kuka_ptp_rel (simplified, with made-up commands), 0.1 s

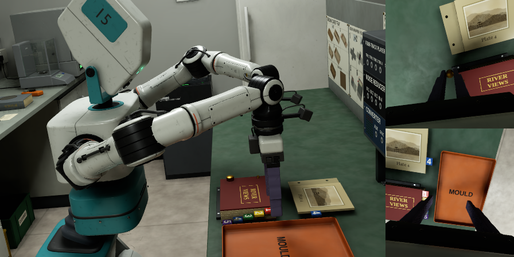R joints 123 45 -111 84 -68 95 34, 503 -292 102, 1 0 -100, 2 -100 0, 96. L joints 119 6 -115 67 -55 83 46, 521 28 64, 0 0 -100, -11 -99 1, 21. Torso joints 240. Camera 443 -1336 608, -10 95 -29, 99 7 -11

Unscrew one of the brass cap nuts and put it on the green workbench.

L: PTP_REL {A1 -1.20, A2 0.61, A3 1.57, A4 -0.69, A5 -1.65, A6 0.94, A7 -11.31}
L: GRIP(0.0)
